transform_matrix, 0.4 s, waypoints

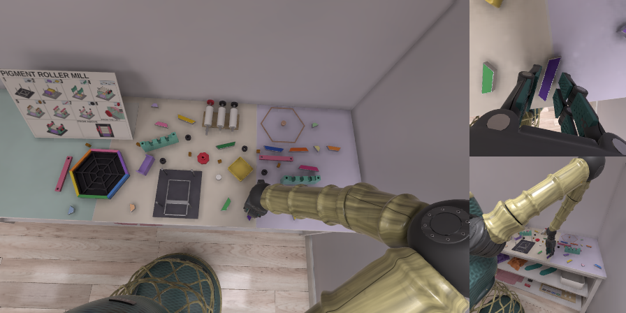R 530 -303 43, 0 0 -100, -29 -96 0, 32. Base. Camera 367 -207 1000, 36 2 -93, 19 -98 5
matrix: 0.958 -0.288 -0.002 0.530 -0.288 -0.958 -0.001 -0.303 -0.002 0.001 -1.000 0.043; gripper: 0.032
base: 0.000 0.000 0.000

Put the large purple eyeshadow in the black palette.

matrix: 0.957 -0.289 -0.001 0.529 -0.289 -0.957 -0.001 -0.303 -0.001 0.001 -1.000 0.026
